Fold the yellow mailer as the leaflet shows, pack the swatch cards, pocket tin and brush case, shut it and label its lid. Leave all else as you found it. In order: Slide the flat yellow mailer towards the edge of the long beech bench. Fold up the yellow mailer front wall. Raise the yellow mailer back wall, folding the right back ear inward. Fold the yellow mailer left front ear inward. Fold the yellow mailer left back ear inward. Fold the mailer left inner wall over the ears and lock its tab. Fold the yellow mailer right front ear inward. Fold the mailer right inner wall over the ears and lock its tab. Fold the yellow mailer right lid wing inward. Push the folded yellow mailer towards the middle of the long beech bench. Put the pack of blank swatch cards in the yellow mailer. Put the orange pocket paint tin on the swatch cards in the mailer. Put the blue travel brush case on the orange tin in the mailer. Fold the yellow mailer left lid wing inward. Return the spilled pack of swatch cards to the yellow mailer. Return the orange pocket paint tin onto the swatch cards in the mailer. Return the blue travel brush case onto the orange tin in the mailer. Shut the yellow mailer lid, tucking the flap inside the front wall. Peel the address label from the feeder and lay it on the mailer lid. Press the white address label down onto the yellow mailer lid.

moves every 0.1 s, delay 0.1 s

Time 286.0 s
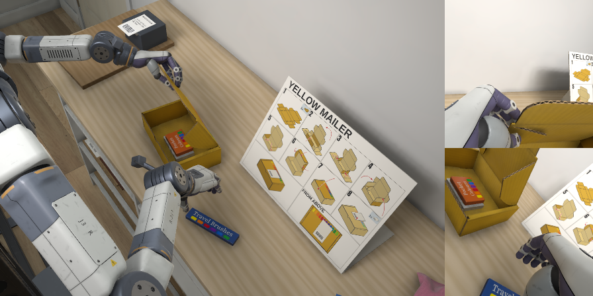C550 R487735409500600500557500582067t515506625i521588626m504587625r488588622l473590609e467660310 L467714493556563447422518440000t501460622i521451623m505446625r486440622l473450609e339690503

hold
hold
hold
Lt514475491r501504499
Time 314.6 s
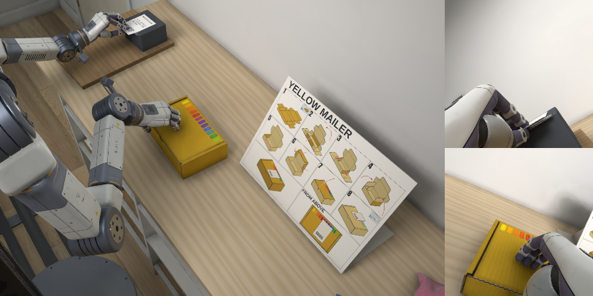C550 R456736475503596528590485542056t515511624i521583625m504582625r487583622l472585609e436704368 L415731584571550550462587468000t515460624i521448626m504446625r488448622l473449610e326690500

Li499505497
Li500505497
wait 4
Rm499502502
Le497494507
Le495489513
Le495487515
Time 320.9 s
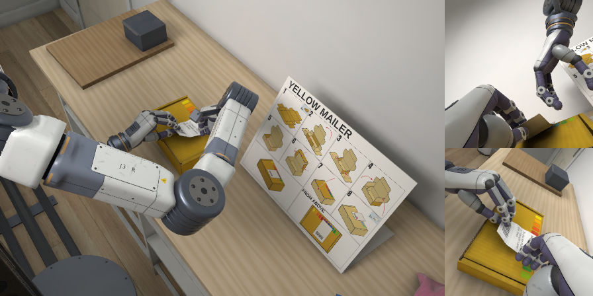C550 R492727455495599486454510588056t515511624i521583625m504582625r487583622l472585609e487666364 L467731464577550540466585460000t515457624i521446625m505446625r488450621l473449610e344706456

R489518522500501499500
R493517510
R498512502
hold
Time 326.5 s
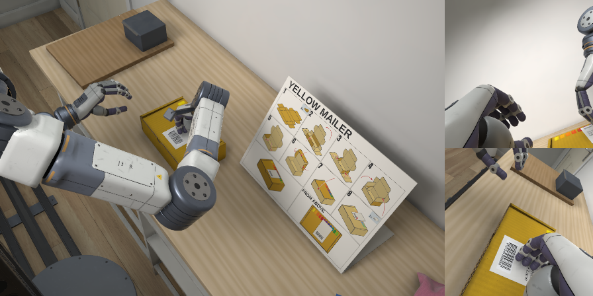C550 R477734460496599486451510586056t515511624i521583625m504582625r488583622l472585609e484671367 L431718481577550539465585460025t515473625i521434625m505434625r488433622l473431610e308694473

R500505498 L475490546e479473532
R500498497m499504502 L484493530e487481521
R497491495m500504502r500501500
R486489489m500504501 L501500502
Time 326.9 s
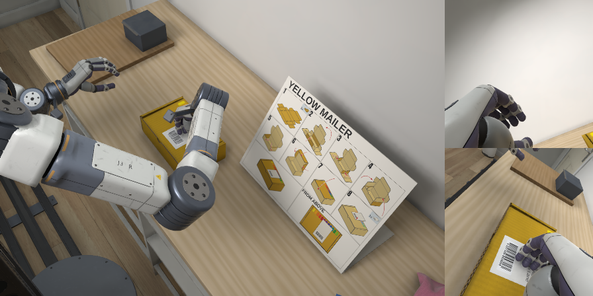C550 R476734460496599487451510587055t515511624i521582625m504581625r487582621l472585609e484672367 L421714499577550539465585460025t515473625i521434625m505434625r488433622l473431610e299684486

R477493483m500501500
R480502486m500499500
R491508494 L499500499
R498512499
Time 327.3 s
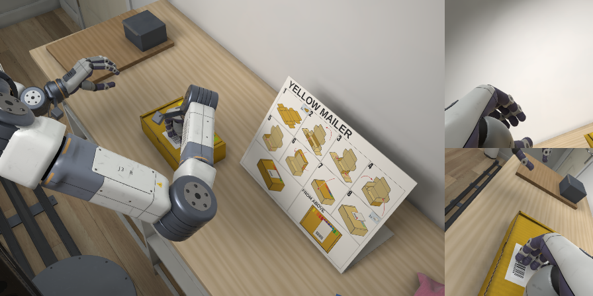C550 R470732455496599486451510586057t515511624i521583625m504584626r487583621l472585609e484672361 L421714499577550540465585460025t515473625i521434625m505434625r488433622l473431610e299684486

R499513500e499501502
R499508500
Rm500502501
Rm500504501
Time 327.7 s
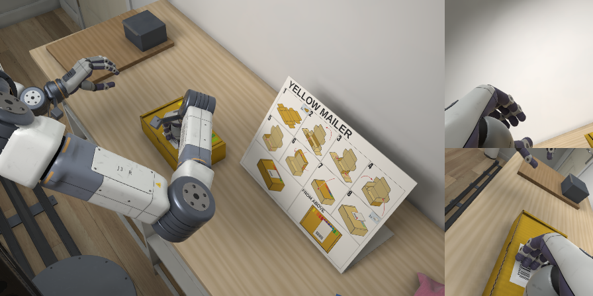C550 R469735455496599487451509586055t515511624i521583625m504580624r487583621l472585609e483672361 L421714500577550540465585460025t515473625i521434625m505434625r488433622l473431610e299683486

R501506498498500500500
Rm500504502
Rm500505502
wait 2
R507487489m500506503
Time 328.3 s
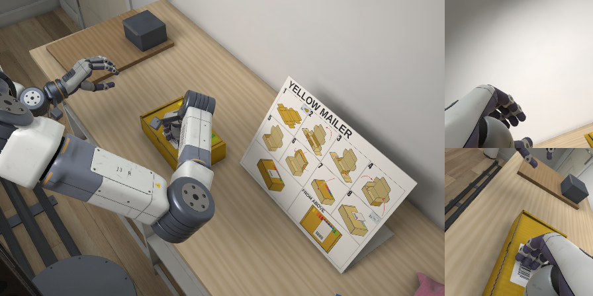C550 R469735455496599487451509587055t515511624i521583625m504580624r488583621l472585609e483672361 L421714499577550540466585460025t515473625i521434625m505434625r488433622l473431610e299684486

R514471477m500507503r500500501
R523467465m500501501
R527478454m500497499
R530485448
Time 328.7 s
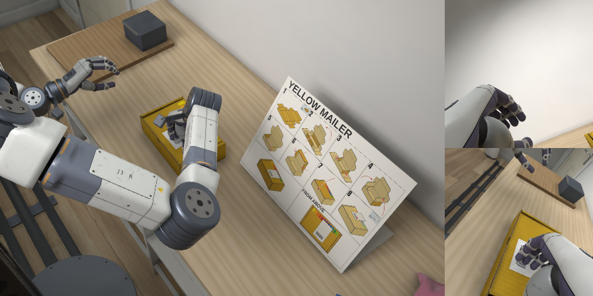C550 R474726447496599486451510586058t515511624i521583625m504586627r488583622l472585609e486667353 L421714500577550540465585460025t515473625i521434625m505434625r488433622l473431610e299684486

R531487448r500500499
R532486449
R532486450
R531487449
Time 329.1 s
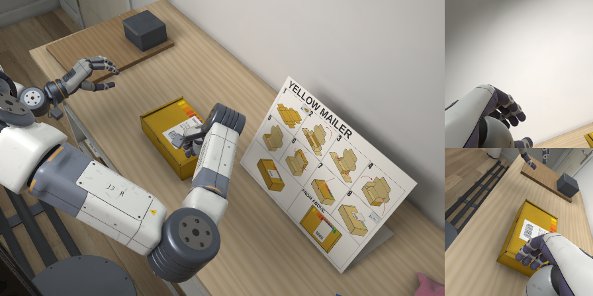C550 R487720426496599486451510586057t515511624i521583625m504583626r488583621l472585609e486658335 L421714499577550540465585460025t515473625i521434625m505434625r488433622l473431610e299683486

R529488452
R518492469
R507497487
hold
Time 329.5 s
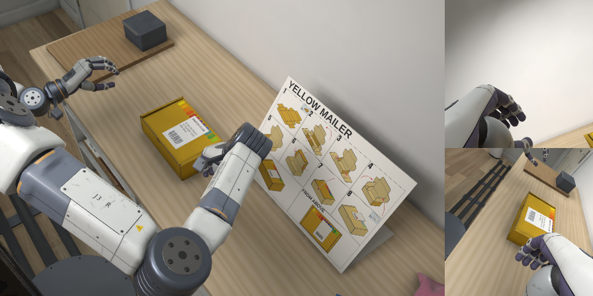C550 R498715408496599486451510586057t515511624i521583625m504583626r488583621l472585609e483650322 L421714499577550540465585460025t515473625i521434625m505434625r488433622l473431610e299683486

hold
hold
R500500500
hold
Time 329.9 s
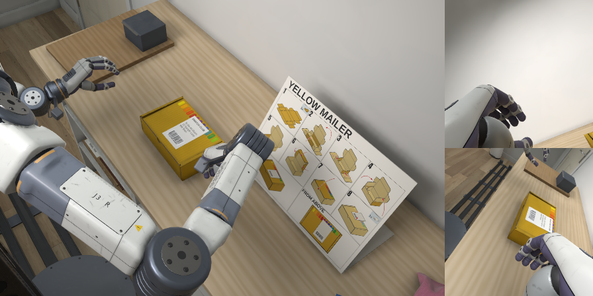C550 R498715408496599486451511586057t515511624i521583625m504583626r488583621l472585609e483650322 L421714500577550540465585460025t515473625i521434625m505434625r488433622l473431610e299684486

hold
hold
hold
hold
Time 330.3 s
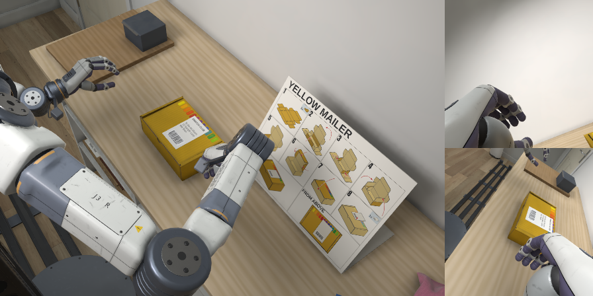C550 R498715407496599486451511586057t515511624i521583625m504583626r488583621l472585609e483650322 L421714499577550540465585460025t515473625i521434625m505434625r488433622l473431610e299684486

R500500500
hold
hold
hold
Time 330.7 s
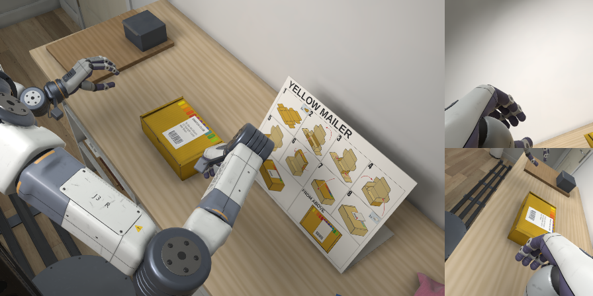C550 R498715407496599486451511586057t515511624i521583625m504583626r488583621l472585609e483650322 L421714499577550540465585460025t515473625i521434625m505434625r488433622l473431610e299684486

hold
hold
hold
hold
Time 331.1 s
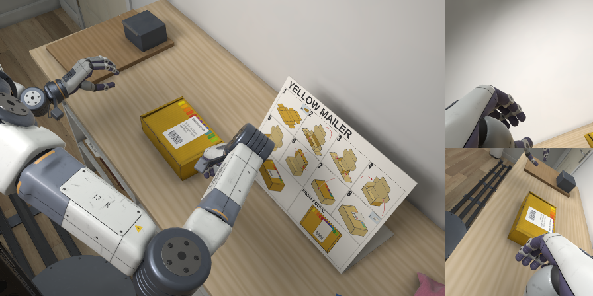C550 R498715407496599486451511586057t515511624i521583625m504583626r488583621l472585609e483650322 L421714499577550540465585460025t515473625i521434625m505434625r488433622l473431610e299684486

done
